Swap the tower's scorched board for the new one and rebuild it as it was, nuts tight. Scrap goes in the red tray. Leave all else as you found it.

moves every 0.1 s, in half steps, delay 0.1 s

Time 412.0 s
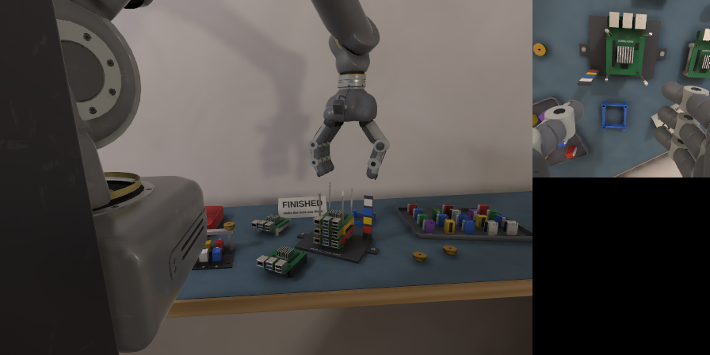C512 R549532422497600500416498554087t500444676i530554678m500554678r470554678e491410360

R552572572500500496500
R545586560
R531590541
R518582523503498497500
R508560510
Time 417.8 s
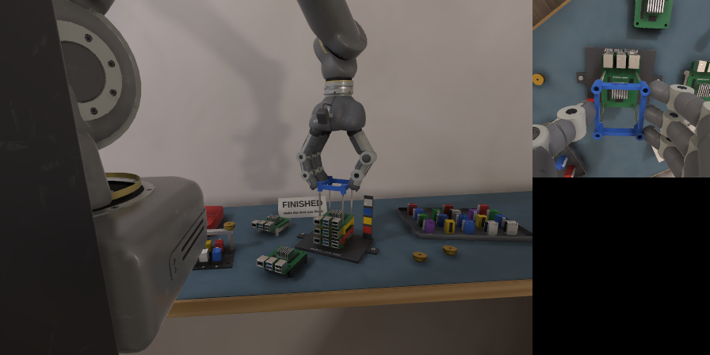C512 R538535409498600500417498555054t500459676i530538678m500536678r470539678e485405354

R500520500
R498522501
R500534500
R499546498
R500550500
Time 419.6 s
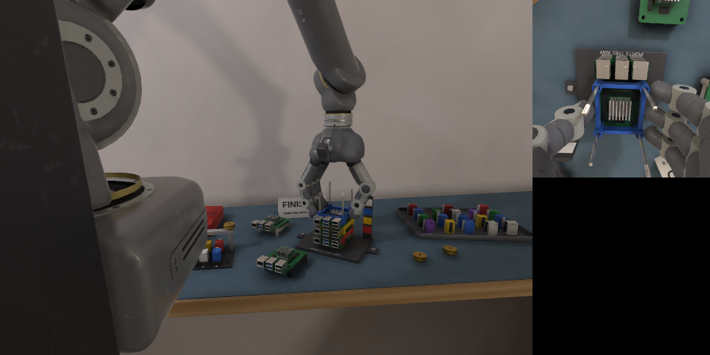C512 R537550409498600500417498555061t500455676i530541678m500540678r470542678e491410360

R498424501t500489500i500512500r500512500
R488410507
R472412515
R441436536501500502500m500501500
R412468554
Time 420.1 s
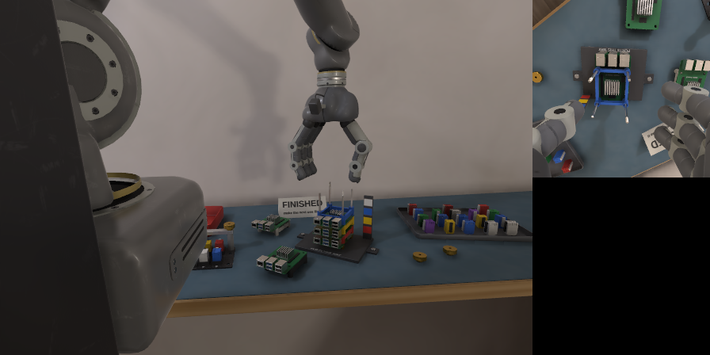C512 R533529411498600500417498555087t500444676i530554678m500554678r470554678e482403352

R397506560
R398538559
R411568552
R424586542503500501500
R445594530
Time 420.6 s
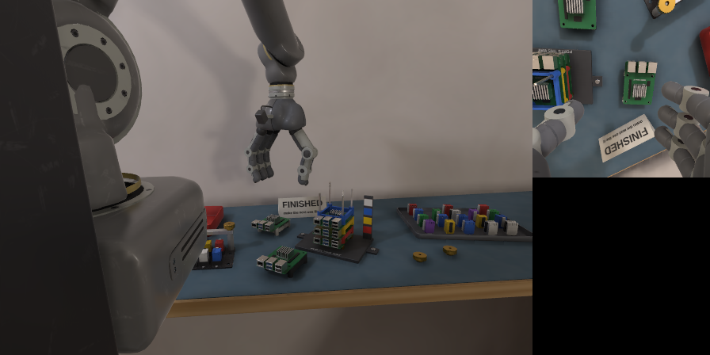C512 R507537426497600500417498555087t500444676i530554678m500554678r470554678e475403357

R466590518e505534558
R484570508
R494544502
R500520500
R502506499
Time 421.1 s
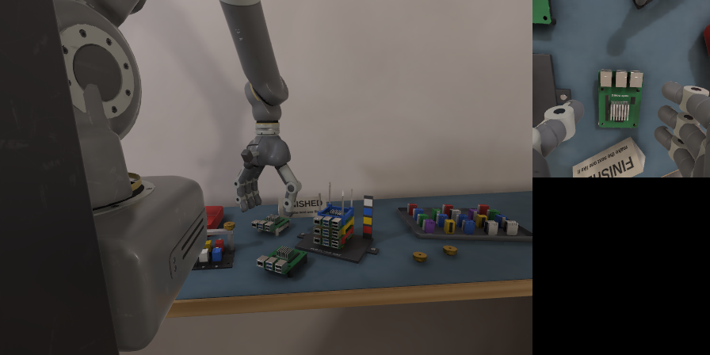C512 R500556430497600501417497555087t500444676i530554678m500554678r470555678e477411371

hold
hold
R500510500t500504500i500496500m500496500r500496500
R500524500t500505500i500495500m500495500r500495500
R500538500i500495500
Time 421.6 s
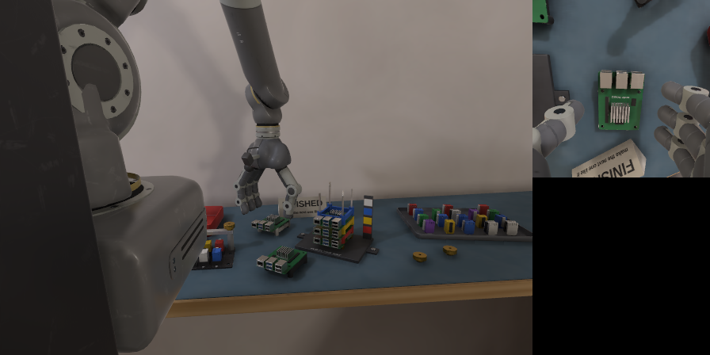C512 R500558430497600501417497555085t500445676i530553678m500553678r470553678e477412371

R500542500t500505500i500495500m500495500r500495500
R500534500t500505500i500495500m500495500r500495500
R500522500t500505500i500495500m500495500r500495500
Rt500505500i500495500m500495500r500495500
Rt500505500i500495500m500495500r500495500
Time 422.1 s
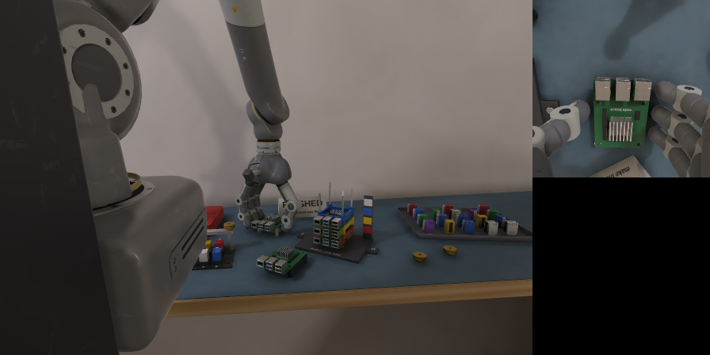C512 R500566430497600501417497555071t500451676i530546678m500546678r470546678e480417377

R500500500t500505500i500495500m500495500r500495500
Rt500505500i500495500m500495500r500495500
Rt500505500i500495500m500495500r500495500
R500498500t500501500i500495500m500495500r500495500
R500488500t500502500i500499500m500499500r500499500
R500476500t500506499i500499500m500499500r500499500
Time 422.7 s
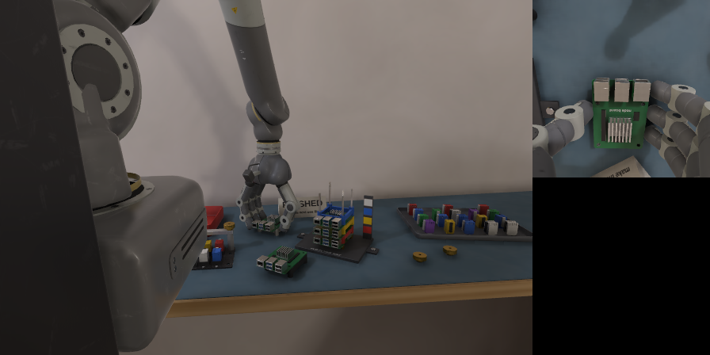C512 R500566430497600501417497555061t500456676i530540678m500540678r470540678e480417377

R500456500t500509498i500498499m500498499r500498499
R503436497
R512412491t500508499i500496499m500496499r500496499
R523394482
R544394470
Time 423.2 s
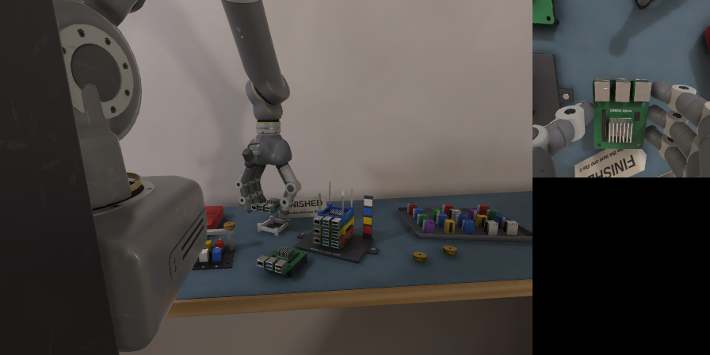C512 R501552429497600502417497555060t500457676i530540678m500540678r470541678e477409368

R562404456
R581424445
R592448434
R597476430
R592502434
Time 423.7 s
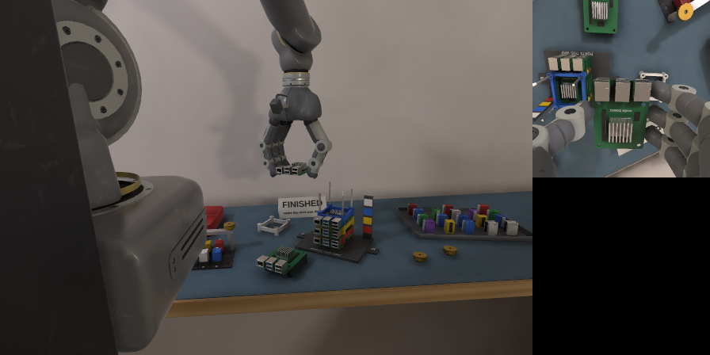C512 R519528416497600502417497555060t500457676i530540678m500540678r470541678e476400350

R568522450
R543534468500498500500
R520530486
R507518495499500498500
R498512501
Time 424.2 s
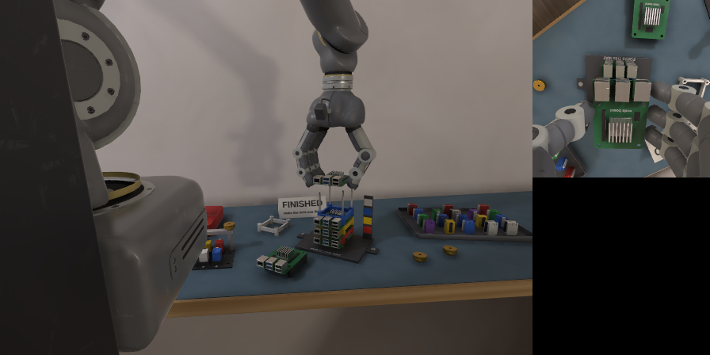C512 R536533405497600502416496554060t500457676i530540678m500540678r470540678e484402349

R498510501
hold
hold
hold
R498504501
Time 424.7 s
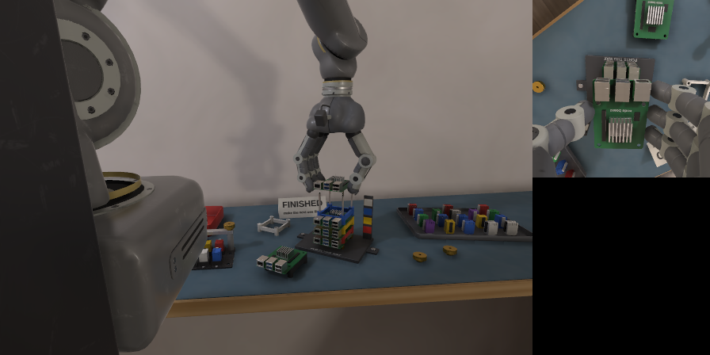C512 R535536404497600502416497555060t500457676i530540678m500540678r470540678e484403350

R499508503498502501500
R499510503
R500508500
R499508498
R500508500
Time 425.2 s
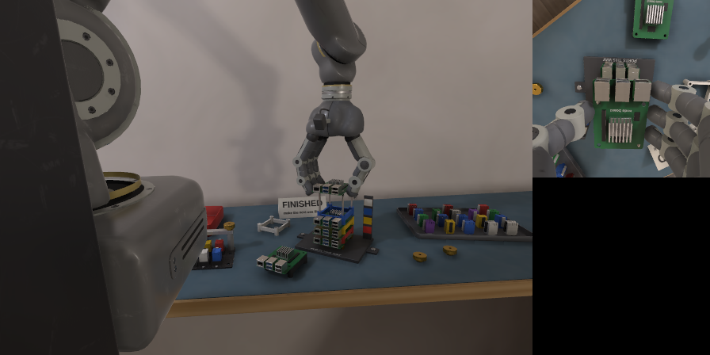C512 R535538405497600501417497555060t500457676i530540678m500540678r470540678e485403352

hold
hold
hold
R500506500
R500514500
R500520500
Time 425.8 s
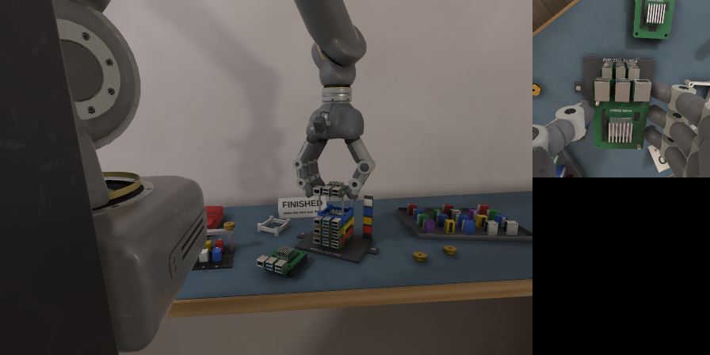C512 R535539405497600501417497555060t500457676i530540678m500540678r470540678e486404352

R500524500
R500536500
R500542500
R500534500
R500520500
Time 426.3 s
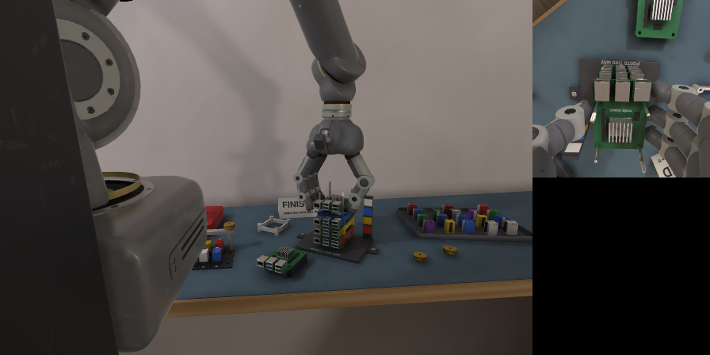C512 R535548405497600501417497555060t500457676i530540678m500540678r470540678e489407356

R499508498
hold
R500500500
hold
Rt500506499i500497500m500497500r500497500
Rt500502500i500499500m500499500r500499500
R500502500t500499500i500501500m500501500r500501500
Rt500498500i500502500m500502500r500502500
R500500500t500496500i500504500m500504500r500504500
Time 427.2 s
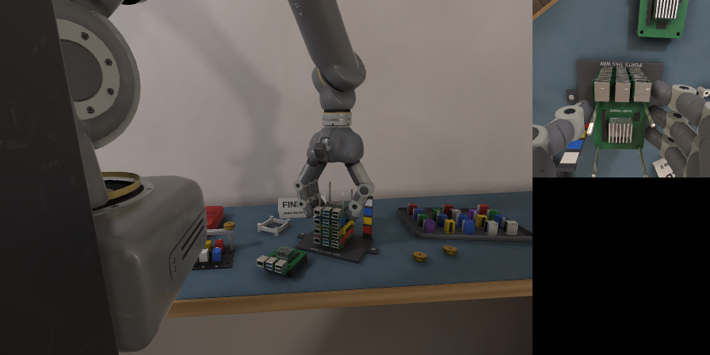C512 R535551405497600501417497555062t500456676i530541678m500541678r470541678e491408357

R500488500t500495500i500505500m500505500r500505500
R500472500t500488500i500512500m500512500r500512500
R500450500i500511500
R498432501
R492420507
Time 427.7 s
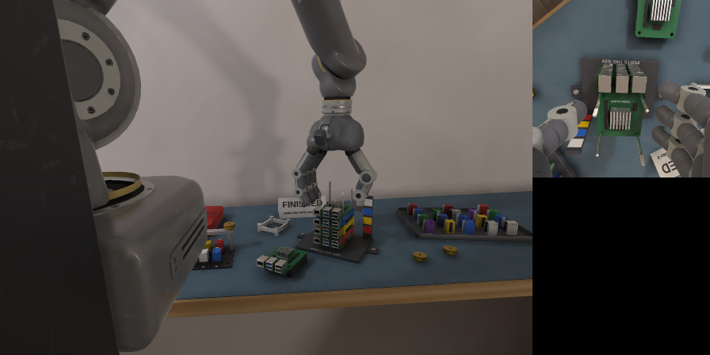C512 R535542405497600501417497555083t500446676i530552678m500552678r470552678e488406354

R481416518
R455430539
R431454559497500499500
R419488572
R418520575499500498500
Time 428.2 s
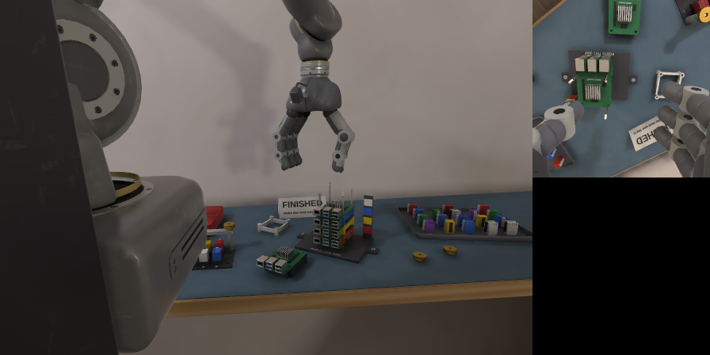C512 R524525415498600501417498555087t500443676i530554678m500554678r470554678e478400348

R426550568e486520553
R433570560
R446588549
R461598537501500497500
R475596523
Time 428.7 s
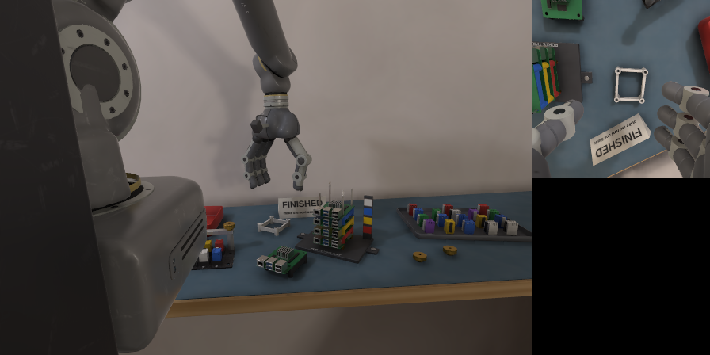C512 R505543431499600499417499556087t500443676i530554678m500554678r470554678e475406363

R484586513
R495562504
R500538500
R499516498
R499504498
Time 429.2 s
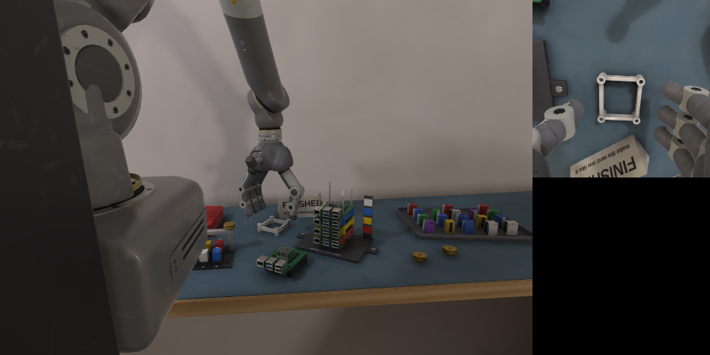C512 R502560434500600500417500556087t500443676i530554678m500554678r470554678e478415376

hold
hold
R500510500t500504500i500496500m500496500r500496500
R500520500t500505500i500495500m500495500r500495500
R503528501i500495500
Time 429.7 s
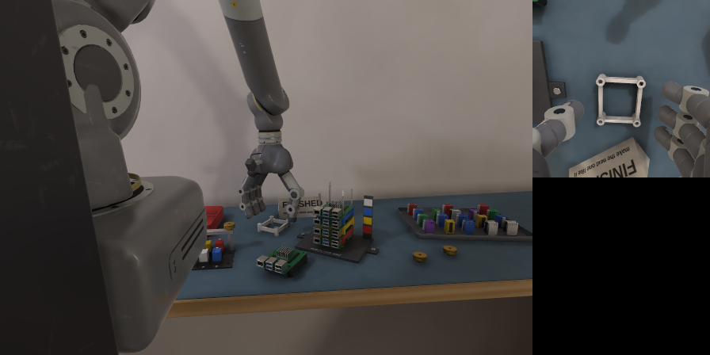C512 R502562434500600500417500555085t500445676i530553678m500553678r470553678e478416376

R503530501t500505500i500495500m500495500r500495500
R500526500t500505500i500495500m500495500r500495500
R500518500t500505500i500495500m500495500r500495500
Rt500505500i500495500m500495500r500495500
Rt500505500i500495500m500495500r500495500
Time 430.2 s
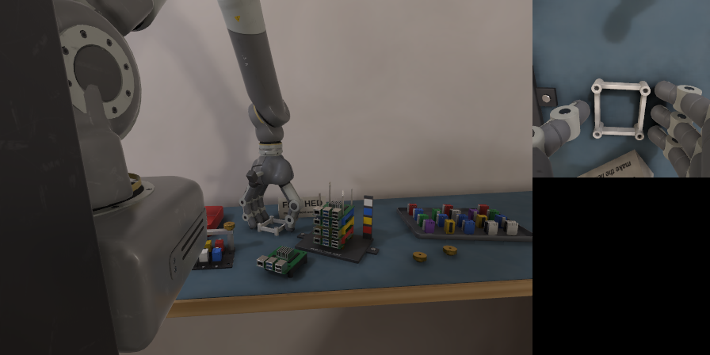C512 R503568434500600500417500555071t500451676i530546678m500546678r470546678e480420380

Rt500505500i500495500m500495500r500495500
R500502500t500505500i500495500m500495500r500495500
Rt500505500i500495500m500495500r500495500
Rt500505500i500495500m500495500r500495500
Rt500501500i500495500m500495500r500495500
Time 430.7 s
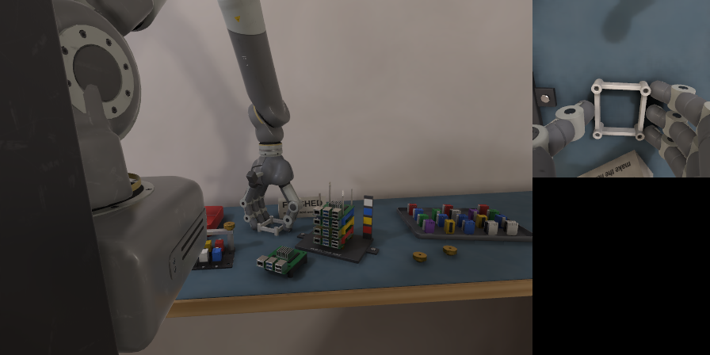C512 R502568435500600500417499555059t500457676i530539678m500540678r470540678e480420380

R501498497i500500499m500495500r500499500
R501490497i500501500m500495500
R500476500t500503500i500499500m500499500r500499500
R500456500t500507499i500496500m500498499r500497499
R506436498t500511498i500494499m500496499r500495499
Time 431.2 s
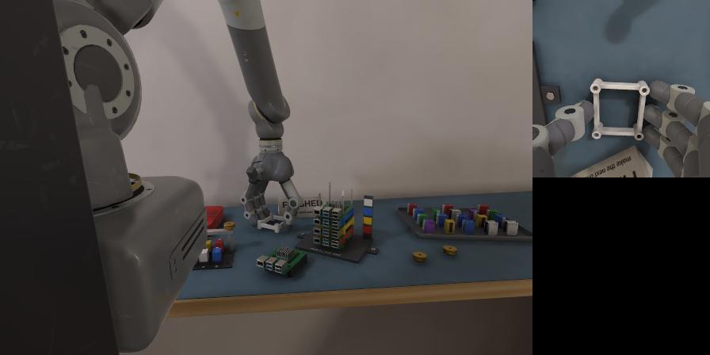C512 R503565434500600500417500555056t500457676i530539678m500536679r470539678e479418378

R517414489t500512498i500494499m500495499r500494499
R530398478m500494499
R546394465i500494499r500494499
R562402454
R576416447
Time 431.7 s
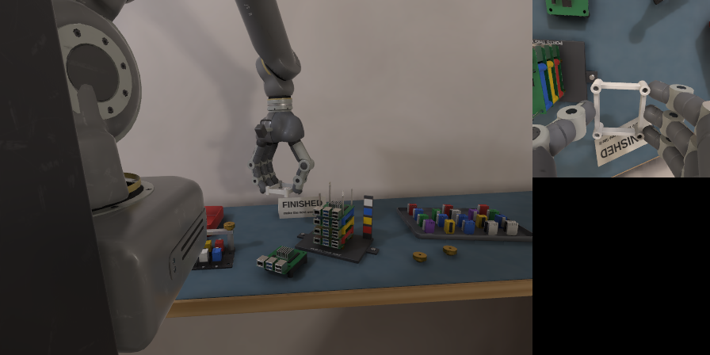C512 R511539428500600501417500555054t500458676i530538678m500536678r470538678e477407363

R586432439
R592452434
R590476435
R567508450
R540530471
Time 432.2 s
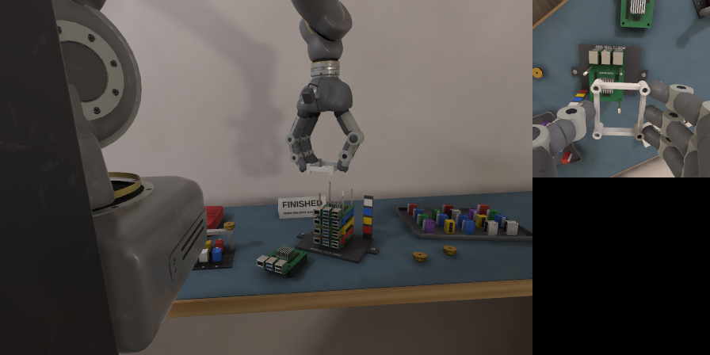C512 R534526411500600501417499555054t500458676i530538678m500536678r470538678e480401350

R517530489497498499500
R505520496
R500512500
R497510499
R498506501
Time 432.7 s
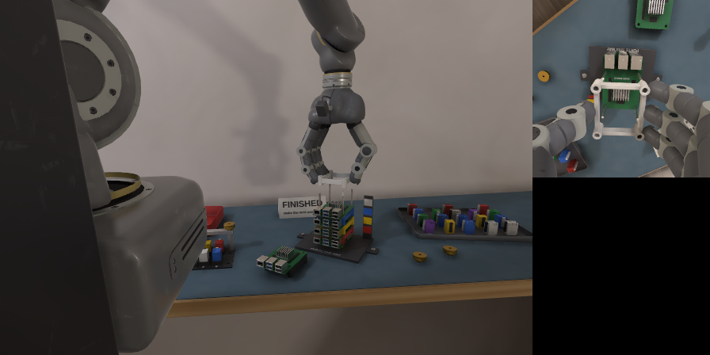C512 R538532408500600500416500555054t500458676i530538678m500536678r470538678e484403352

hold
hold
hold
R501504502500502500500
R501508502499502503500
R501508502
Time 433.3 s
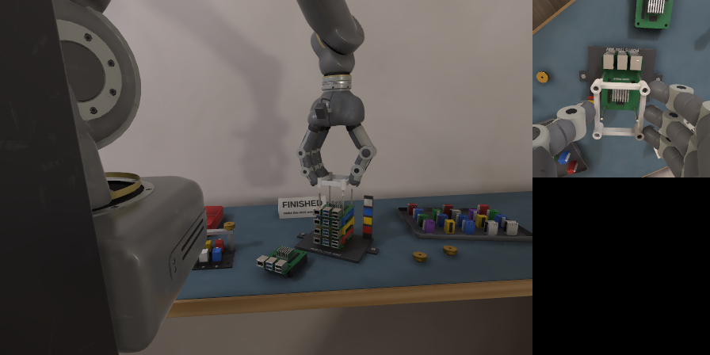C512 R538533409500600499417500555054t500458676i530538678m500536678r470538678e484403352

R500508500
R497508499
R500508500
R500504500
hold
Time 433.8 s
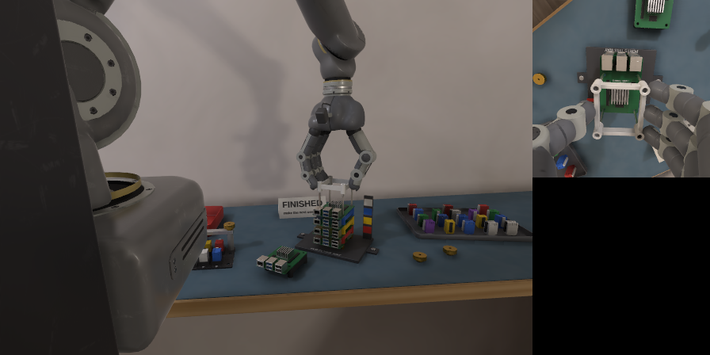C512 R538535409499600499417499555054t500458676i530538678m500536678r470538678e485404354

R500500500
hold
hold
hold
R500506500
R500514500
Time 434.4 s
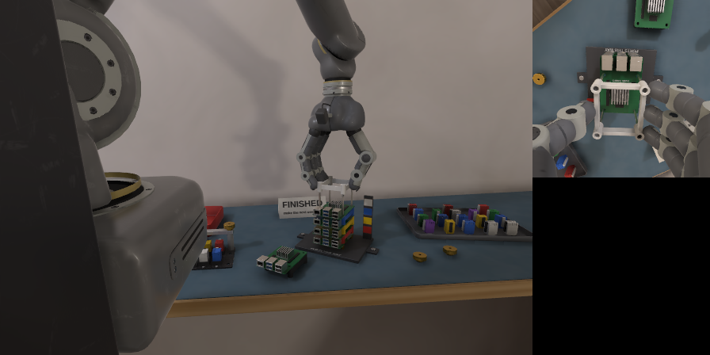C512 R538535409499600499417499555054t500458676i530538678m500536678r470538678e486405354

R500520500
R499524498
R500534500
R500540500e509514522
R500534500
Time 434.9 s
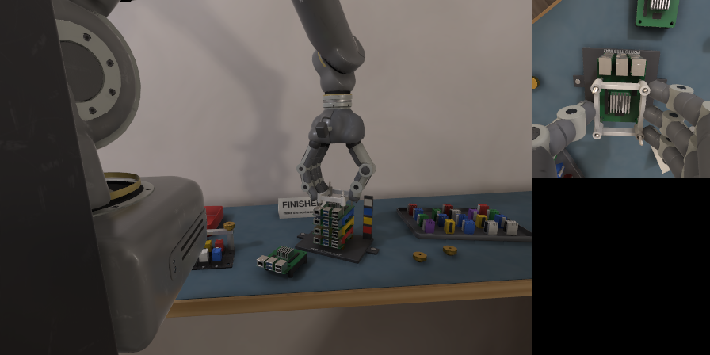C512 R538543409499600499417499555054t500458676i530538678m500536678r470538678e488407356

R500520500
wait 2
R500502500t500508498i500495499m500496499r500496499
Rt500503500i500498500m500499500r500499500
Rt500499500i500501500m500501500r500501500
Rt500498500i500502500m500502500r500502500
R500488500t500497500i500504500m500504500r500503500
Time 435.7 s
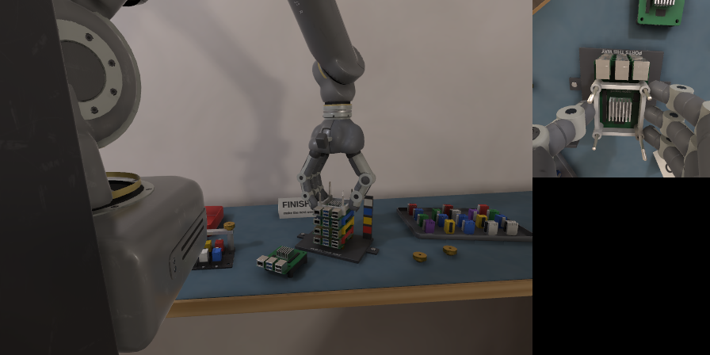C512 R538547409499600499417499555056t500458676i530538678m500537678r470539678e489409359

R500472500t500496500i500505500m500505500r500505500
R497446499t500488500i500512500m500514500r500512500
R492430495t500488500i500513500m500515500r500513500
R466436473
R437460449501500502500
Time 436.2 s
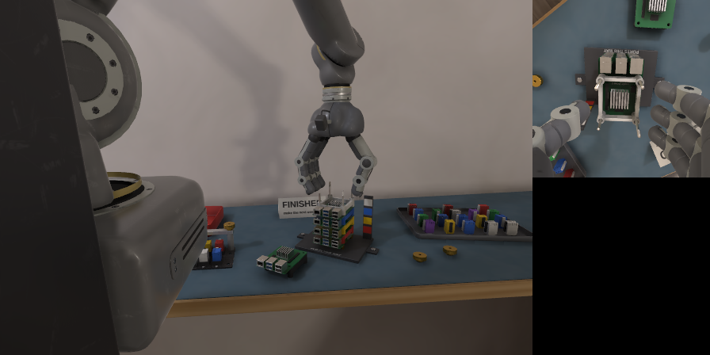C512 R537536408499600499417499555077t500448676i530549678m500548678r470549678e485404354

R421500434503500501500
R417538431
R421562434501500502500i500501500
R425572441
R437574447
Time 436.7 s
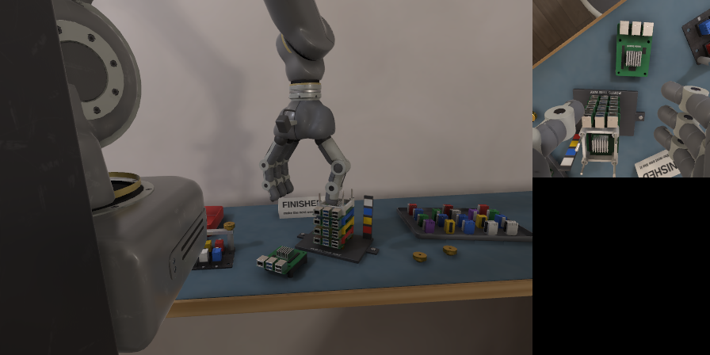C512 R517539392499600501417498555087t500444676i530554678m500554678r470554678e474397341

R452570459501498502500
R471554475
R487534488
R494516496
hold
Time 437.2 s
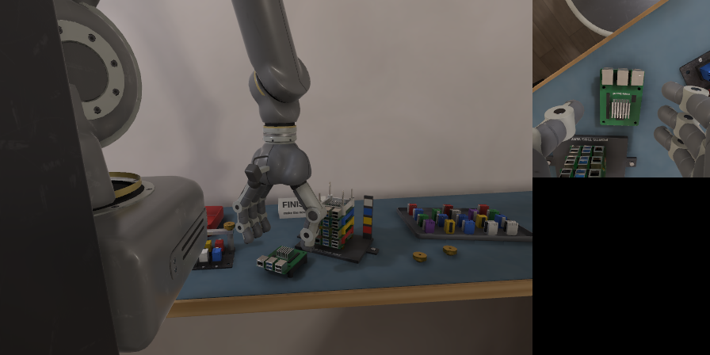C512 R505555382498600502416497555087t500444676i530554678m500554678r470554678e477399346

R500500500
hold
R500502500t500504500i500496500m500496500r500496500
R500512500t500505500i500495500m500495500r500495500
R500522500r500495500
R501536502t500505500i500495500m500495500r500495500
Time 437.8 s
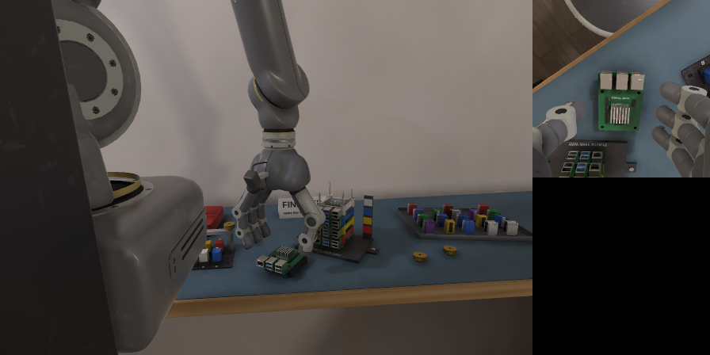C512 R505558382497600502416497555081t500447676i530551678m500551678r470551678e478400347

R501544502t500505500i500495500m500495500r500495500
R500536500t500505500i500495500m500495500r500495500
R500520500t500505500i500495500m500495500r500495500
R500508500t500505500i500495500m500495500r500495500
Rt500505500i500495500m500495500r500495500
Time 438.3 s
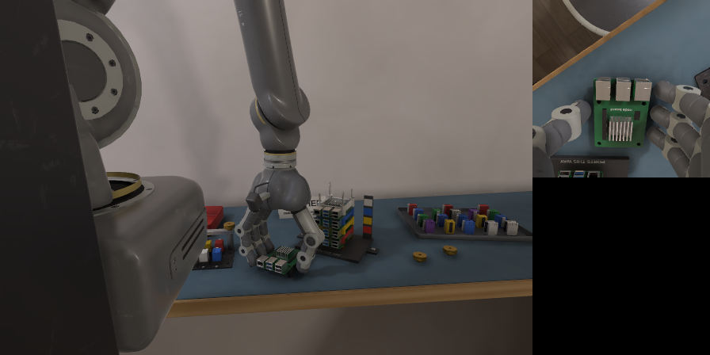C512 R505566383497600502416497555069t500453676i530545678m500545678r470544678e485405355

Rt500505500i500495500m500495500r500495500
Rt500505500i500495500m500495500r500495500
R499500498t500501500i500495500m500495500r500495500
R500498500t500503500i500499500m500499500r500499500
R500490500t500506499i500499500m500499500r500499500
R500480500t500509498i500498499m500498499r500498499
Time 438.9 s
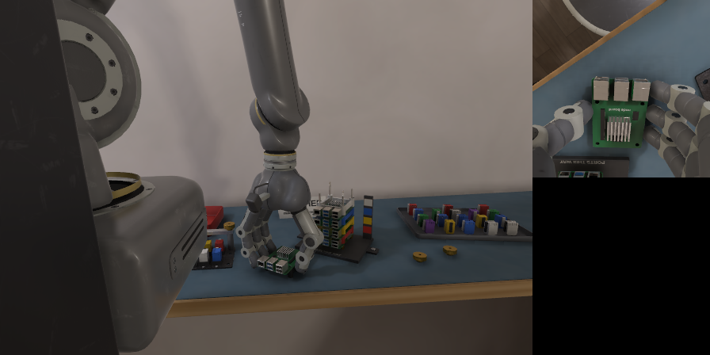C512 R505566383498600502416497555061t500455676i530540678m500540679r470539678e485405355

R500462500
R503442503i500496499m500496499r500496499
R512420508
R524404517
R541400529
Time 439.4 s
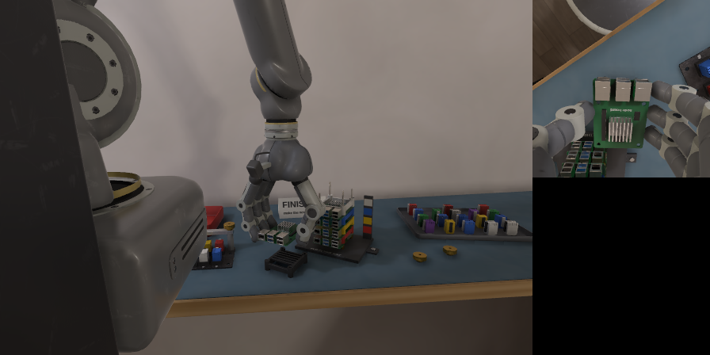C512 R507550384498600502416497555060t500457676i530541678m500540678r470540678e476398344

R557406542
R570420554
R582438561
R587466563
R583494560
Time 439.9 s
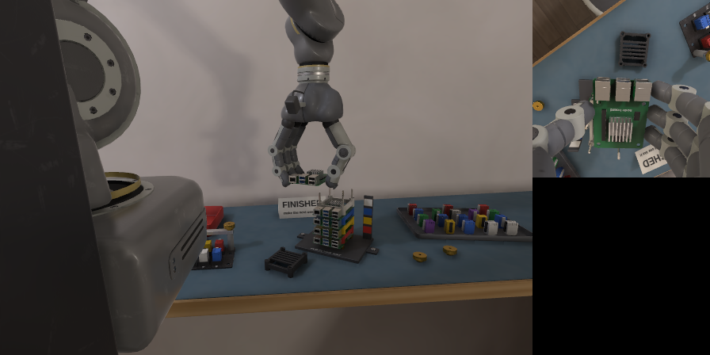C512 R525528397497600502416497555060t500457676i530541678m500540678r470540678e473396339

R557520542
R528534521
R509530507
R503518501
R499512498
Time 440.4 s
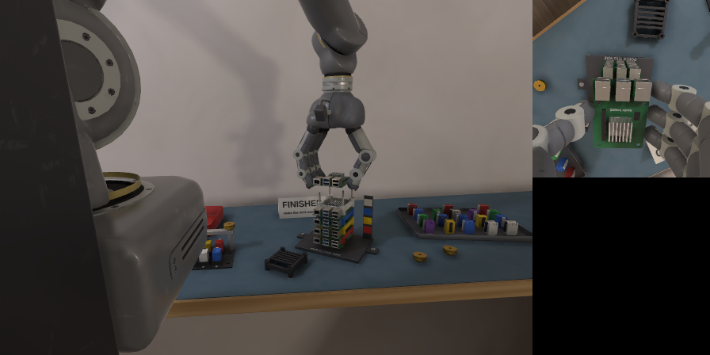C512 R535534405497600501416497555060t500457676i530541678m500540678r470540678e483402350

R499508498
R500504500
hold
R500500500
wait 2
R499504503
R499508503501500502500
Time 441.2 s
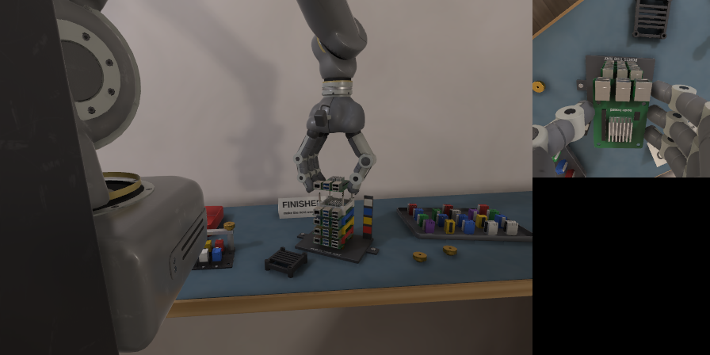C512 R535536404497600502416497555060t500457676i530541678m500540678r470540678e484403350

R501510502
R500510500
R500508500
R500506500
R500504500
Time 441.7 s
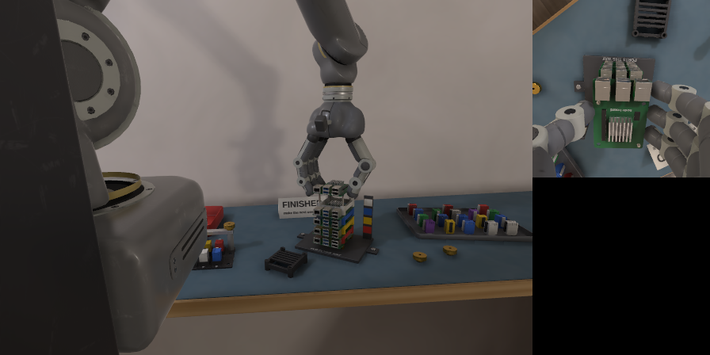C512 R535538405497600502416496555060t500457676i530541678m500540678r470540678e486404351

hold
hold
hold
R500506500
R500514500
R500520500
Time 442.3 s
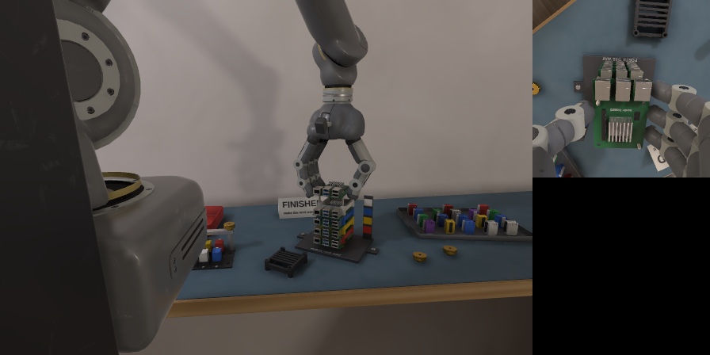C512 R535539405497600502416496555060t500457676i530541678m500540678r470540678e486404352

R500522500
R500520500
R500516500
R500510500
hold
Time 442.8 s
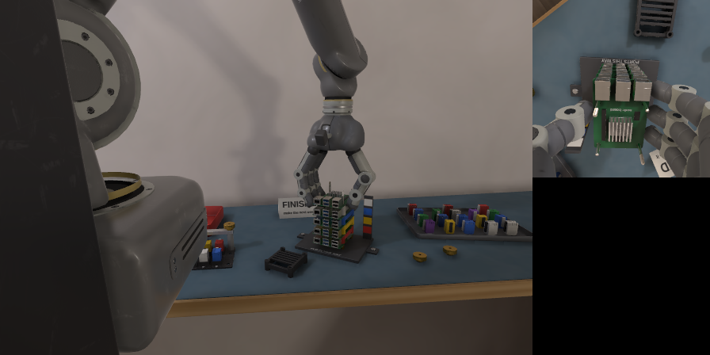C512 R535545405497600502416496555060t500457676i530540678m500540678r470540678e488406354

hold
Rt500505500i500497500m500497500r500496500
R500502500t500502500i500499500m500499500r500499500
Rt500499500i500501500m500501500r500501500
Rt500498500i500502500m500502500r500502500
R500490500t500497500i500504500m500504500r500504500
R498474501t500496500i500505500m500505500r500505500
R495448498t500488500i500512500m500512500r500512500
R488432492m500511500r500511500
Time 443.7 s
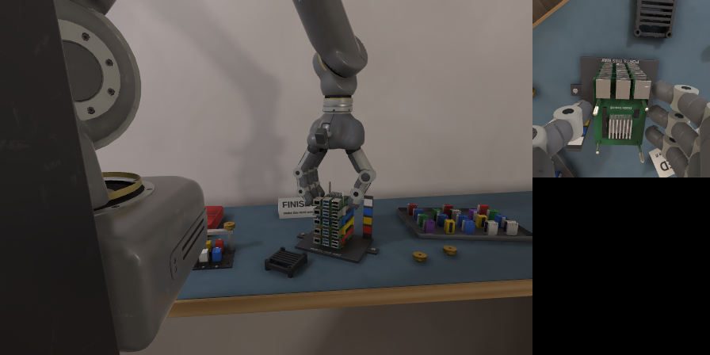C512 R535543405497600502416496555066t500454676i530544678m500544678r470543678e487405353

R459444471499500498500
R427470451497500499500
R414508444497500499500
R416544445497500499500
R428574453497500499500
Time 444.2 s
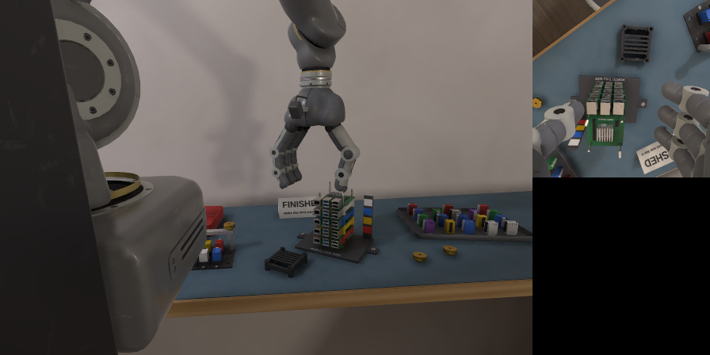C512 R521533396498600502416498555087t500444676i530554678m500554678r470554678e474397341

R442588462
R460590475499502498500
R477584485
R489560494
R497536497
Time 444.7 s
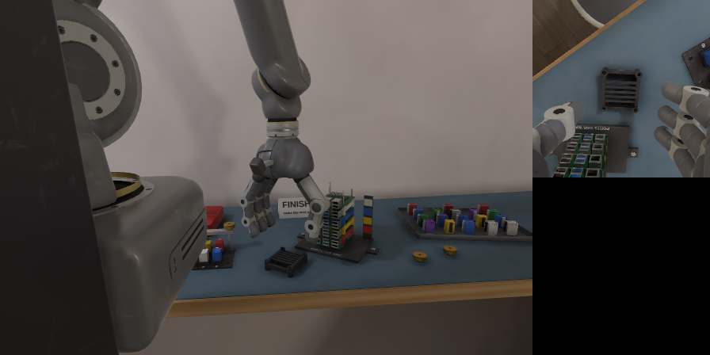C512 R508555387500600500417500556087t500443676i530554678m500554678r470554678e478400349

R499516498500500500500
hold
hold
hold
R502508499t500504500i500496500m500496500r500496500
